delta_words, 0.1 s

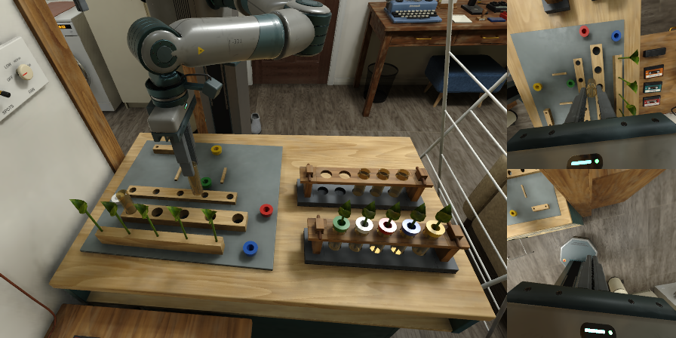R -532 225 945, 0 100 0, -90 0 43, 2. L -161 424 441, 0 100 0, -9 0 -100, 25. Base. Camera 1485, -4 71 70, 100 5 0

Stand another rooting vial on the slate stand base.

R right 0 open 4 L right 68 up 8 away 8 tipaway 0 close 24 B500500500
